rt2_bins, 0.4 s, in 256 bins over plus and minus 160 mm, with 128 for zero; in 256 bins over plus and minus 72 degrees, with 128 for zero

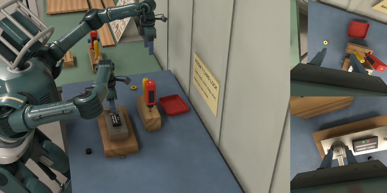R 378 67 951, 6 2 -100, 28 -96 0, 38. L 532 321 1115, 0 0 -100, 31 -95 0, 74. Base. Camera 622 -1318 1932, -6 83 -55, 100 5 -2

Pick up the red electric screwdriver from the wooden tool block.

0 128 128 129 128 128 128 251 128 128 128 128 128 128 83 128 128 128
